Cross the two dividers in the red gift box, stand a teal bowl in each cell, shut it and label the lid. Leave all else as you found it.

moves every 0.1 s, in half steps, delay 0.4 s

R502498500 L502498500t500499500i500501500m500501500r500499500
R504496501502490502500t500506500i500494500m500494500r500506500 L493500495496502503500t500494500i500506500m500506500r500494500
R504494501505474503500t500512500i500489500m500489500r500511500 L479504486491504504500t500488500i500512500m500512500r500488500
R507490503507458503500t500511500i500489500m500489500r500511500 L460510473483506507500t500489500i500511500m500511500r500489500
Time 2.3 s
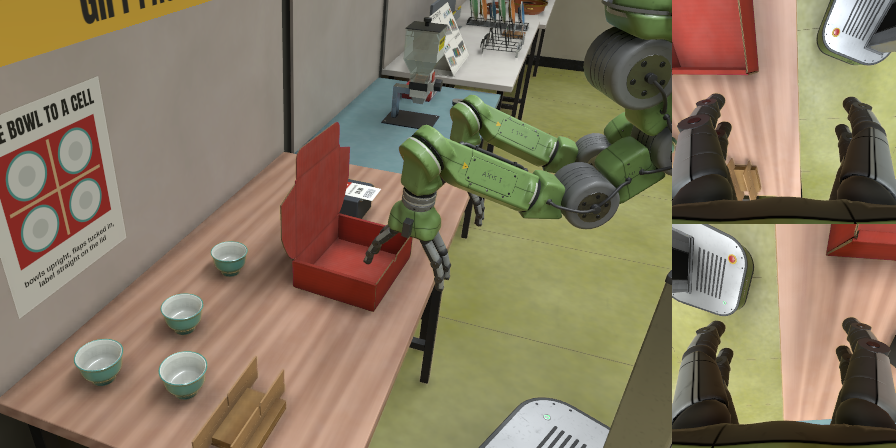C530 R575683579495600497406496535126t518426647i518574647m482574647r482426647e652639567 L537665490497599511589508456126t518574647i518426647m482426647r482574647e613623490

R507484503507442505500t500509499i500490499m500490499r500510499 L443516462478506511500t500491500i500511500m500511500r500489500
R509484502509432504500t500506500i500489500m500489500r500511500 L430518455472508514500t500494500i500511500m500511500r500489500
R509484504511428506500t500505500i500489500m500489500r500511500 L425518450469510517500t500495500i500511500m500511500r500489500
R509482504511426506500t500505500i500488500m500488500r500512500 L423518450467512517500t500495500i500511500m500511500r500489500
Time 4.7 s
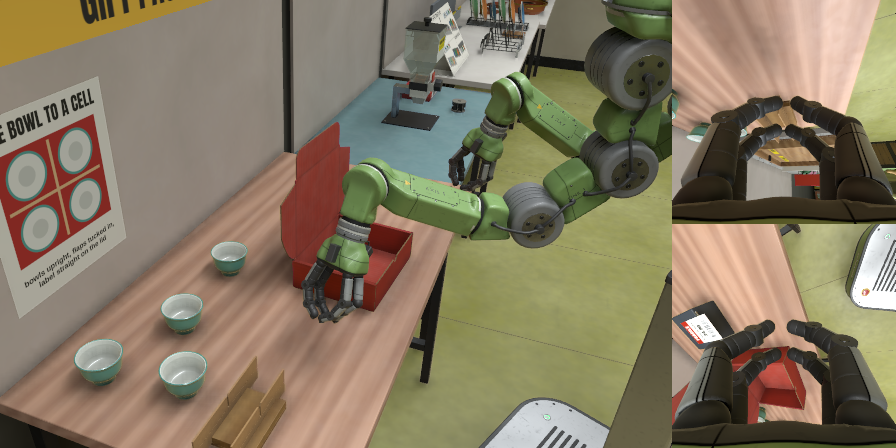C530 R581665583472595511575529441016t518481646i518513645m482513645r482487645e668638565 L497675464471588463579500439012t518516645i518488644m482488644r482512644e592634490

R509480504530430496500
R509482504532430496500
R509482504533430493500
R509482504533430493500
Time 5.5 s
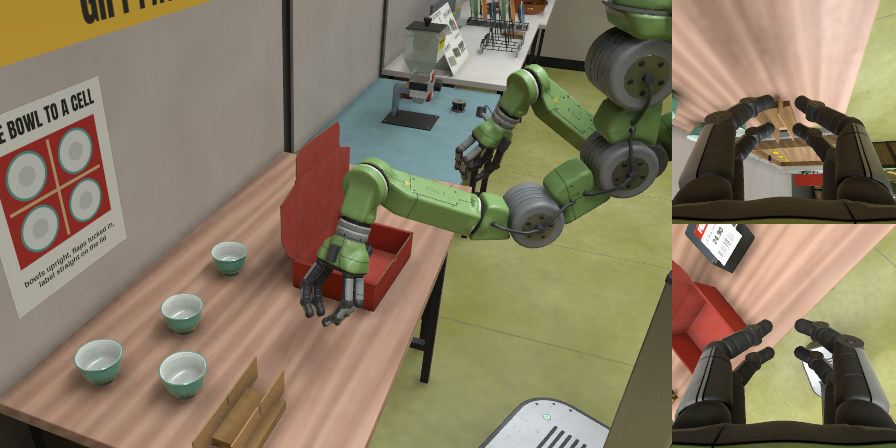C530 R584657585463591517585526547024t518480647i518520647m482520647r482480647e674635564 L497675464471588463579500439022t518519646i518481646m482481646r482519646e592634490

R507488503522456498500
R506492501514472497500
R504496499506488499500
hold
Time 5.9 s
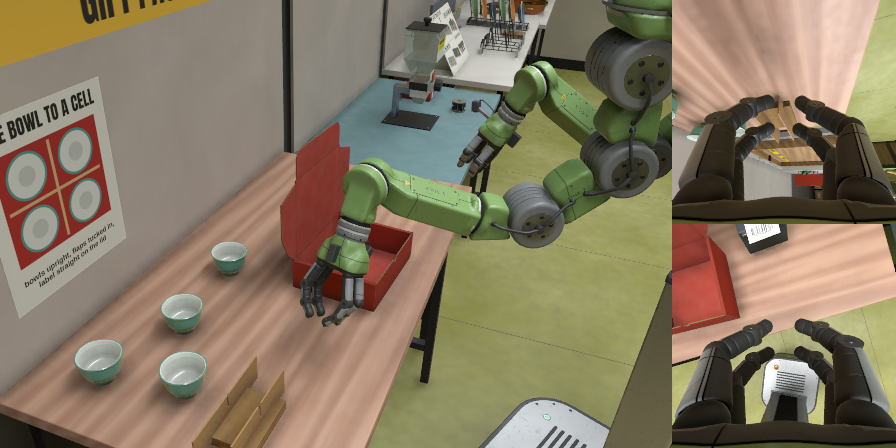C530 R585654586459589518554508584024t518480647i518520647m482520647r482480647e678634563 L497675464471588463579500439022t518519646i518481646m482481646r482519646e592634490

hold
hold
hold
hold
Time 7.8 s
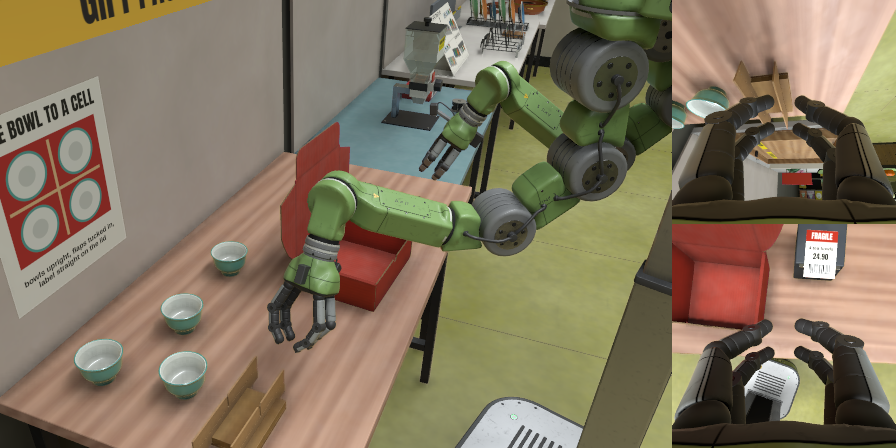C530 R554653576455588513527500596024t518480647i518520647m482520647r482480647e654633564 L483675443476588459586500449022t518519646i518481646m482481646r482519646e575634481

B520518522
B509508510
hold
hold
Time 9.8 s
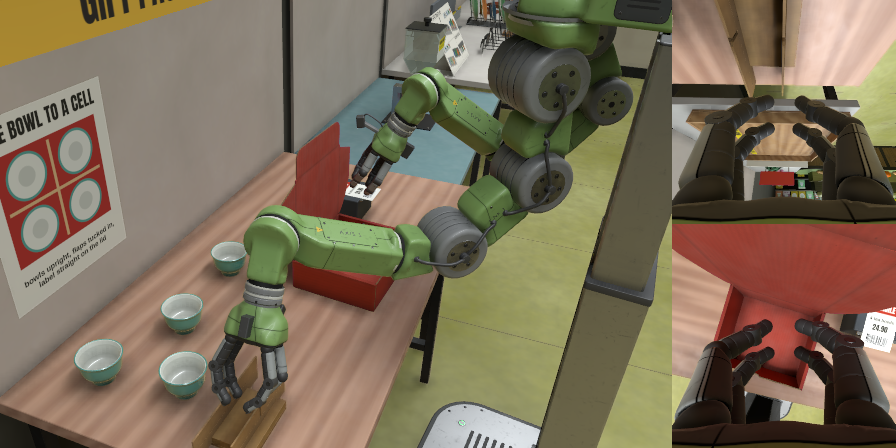C530 R517653556453588506511500599024t518480647i518520647m482520647r482480647e614633560 L467675414483588456593500464022t518519646i518481646m482481646r482519646e551634465

hold
hold
hold
hold
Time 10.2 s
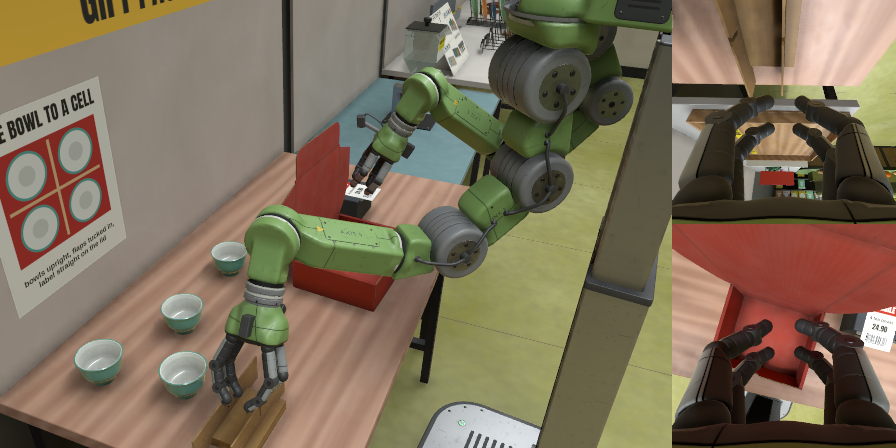C530 R517653556453588506511500599024t518480647i518520647m482520647r482480647e614633560 L468675414483588456593500464022t518519646i518481646m482481646r482519646e551634465

hold
L500518500
L499540498
L498556496
L496562495
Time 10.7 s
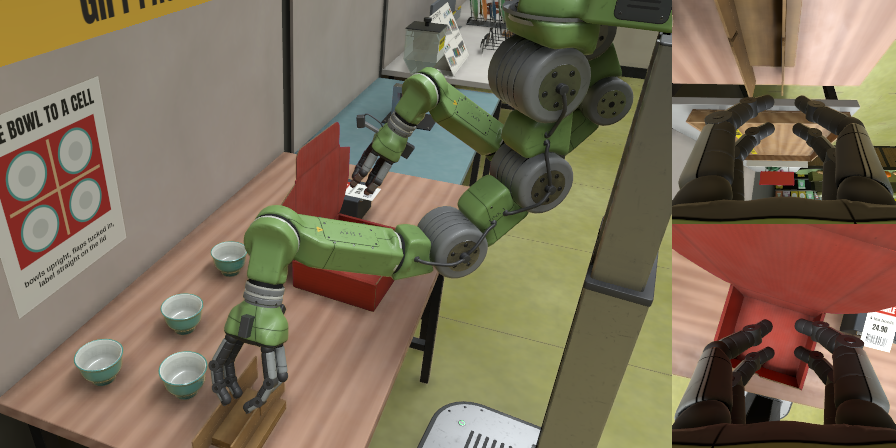C530 R517653556453588506511500599024t518480647i518520647m482520647r482480647e614633560 L468675414483588456593500464022t518519646i518481646m482481646r482519646e551634465

L499560498
L502550499
L503540501
L503532501
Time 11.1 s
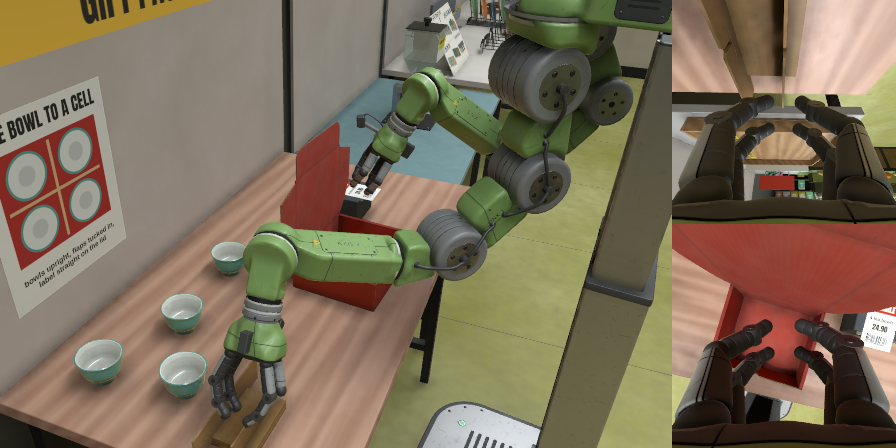C530 R517653556453588506511500599024t518480647i518520647m482520647r482480647e614633560 L467684413483588456593500464022t518519646i518481646m482481646r482519646e551635465

L503518501
hold
hold
hold
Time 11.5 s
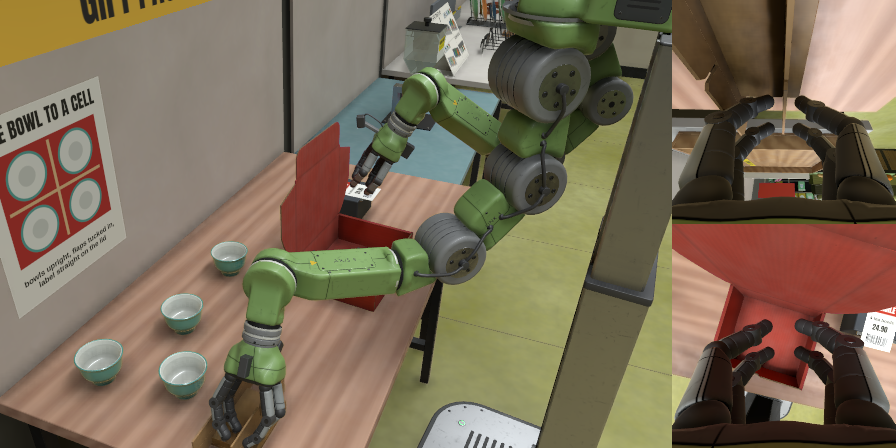C530 R517653556453588506511500599024t518480647i518520647m482520647r482480647e614633560 L466694413483588456593500464022t518519646i518481646m482481646r482519646e550637464

Lt500496500i500504500m500504500r500496500
hold
Lt500496500i500505500m500505500r500495500
Lt500496500i500505500m500505500r500495500
Lt500496500i500505500m500505500r500495500
Lt500496500i500505500m500505500r500495500
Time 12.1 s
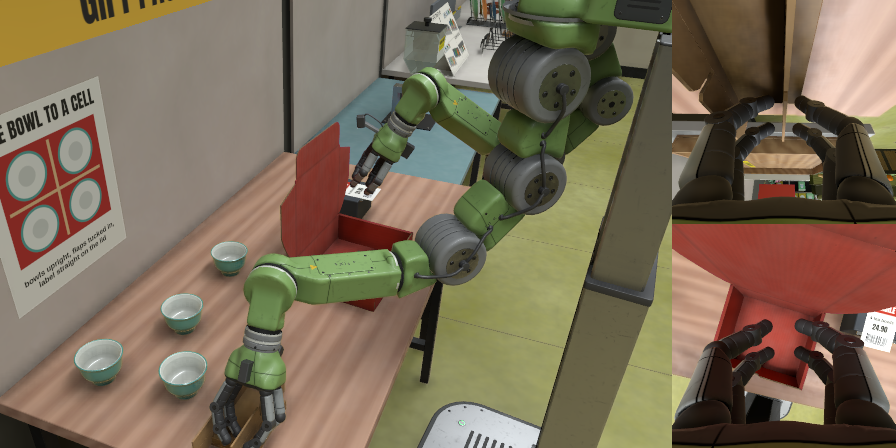C530 R517653556453588506511500599024t518480647i518520647m482520647r482480647e614633560 L466696413483588456593500464020t518518646i518482646m482482646r482518646e551638464

Lt500496500i500505500m500505500r500495500
Lt500496500i500505500m500505500r500495500
Lt500496500i500505500m500505500r500495500
Lt500499500i500501500m500501500r500499500
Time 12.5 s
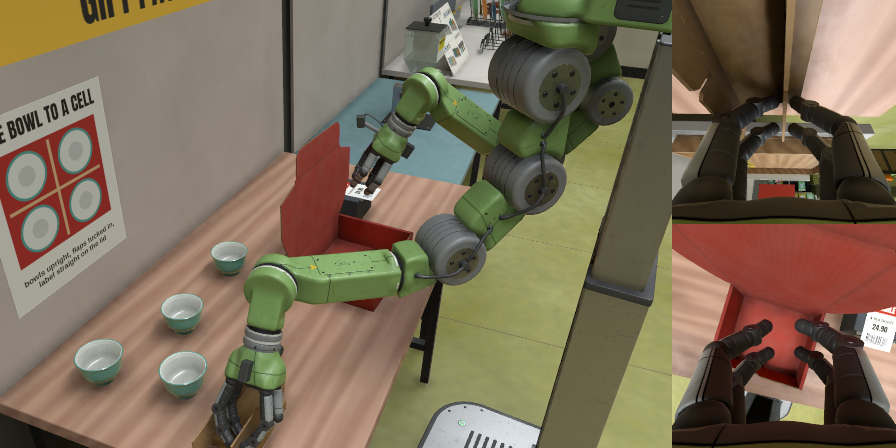C530 R517653556453588506511500599024t518480647i518520647m482520647r482480647e614633560 L467696413483588456593500464009t518512646i518488646m482488646r482512646e551638464

Lt500493496i500512494m500512494r500488494
Lt500486492i500522487m500522487r500478487
Lt500481489i500528482m500528482r500472482
Lt500482490i500527483m500527483r500473483
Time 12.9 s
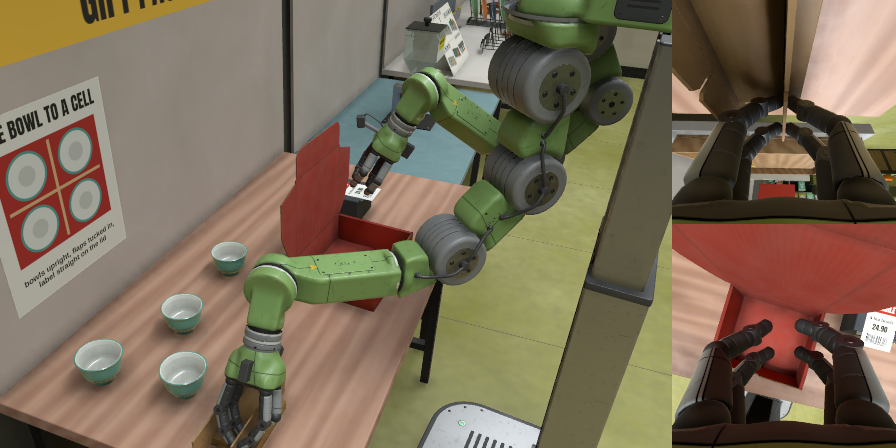C530 R517653556453588506511500599024t518480647i518520647m482520647r482480647e614633560 L466696413483588456593500464001t518509647i518492647m482492647r482508647e551638464

Li500526484m500527484r500473484
hold
R502486499496504502500
R498466495487514506500
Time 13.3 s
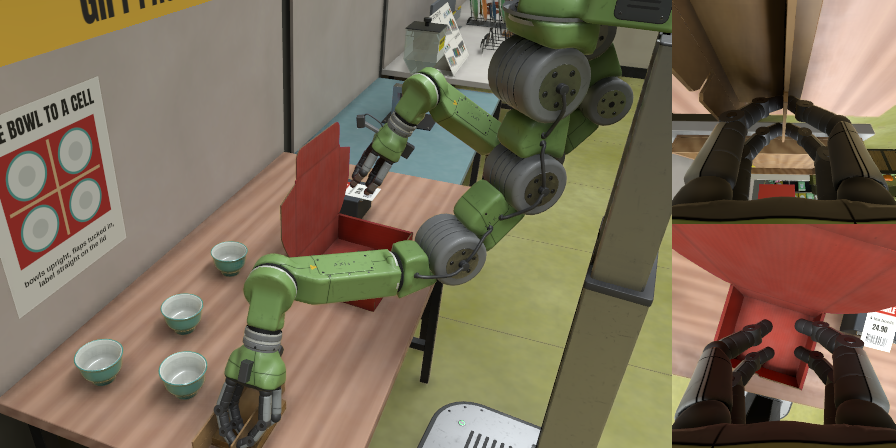C530 R517653556453588506511500599024t518480647i518520647m482520647r482480647e614633560 L466696413483588456593500464000t518507645i518494646m482494646r482506646e551638464

R491438491478524510500 L503486501
R487412486468534512500 L503466501
R486394482462540513500 L502444504
R485390481457542513500 L501430508
R485388481457540513500 L501424522508504503500
R483390481457540513500 L500422544523508507500
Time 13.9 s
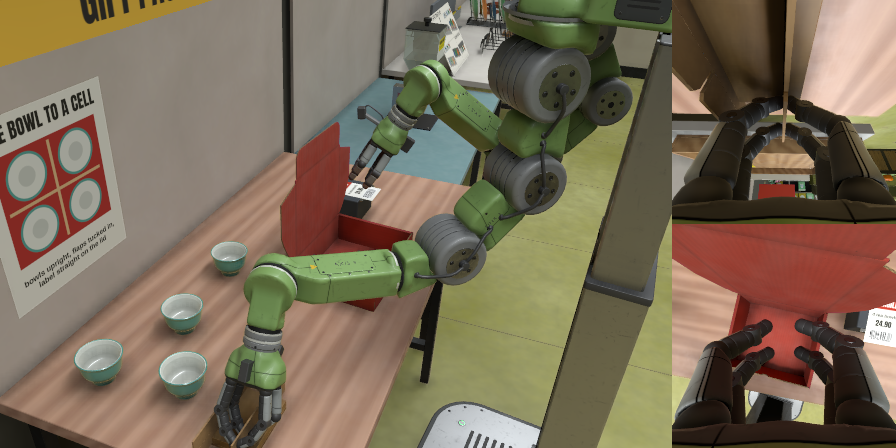C530 R516646554451587503520508598024t518480647i518520647m482520647r482480647e612632560 L467695413483588456593500464000t518507645i518494646m482494646r482506646e551638465

R485390481455538512500 L500424564535510509500
R485388481454534510500 L498426578540512511500
R485388481453532508500 L498430584542514512500
R483388481453532508500 L497430587543514513500
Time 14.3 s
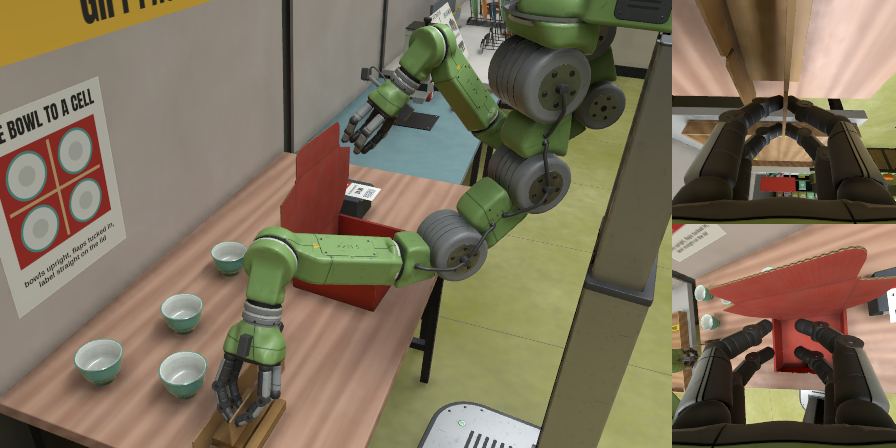C530 R512624550442581494545538581024t518480647i518520647m482520647r482480647e602627559 L466682415481589458593502463000t518507645i518494646m482494646r482506646e551635465

R486390482455530507500 L497430587545514513500
R486394482456528504500e453446499 L497430587544514511500e498484496
R489410485460522505500 L497432587543516509500
R492432488469516505500 L497432585545516508500
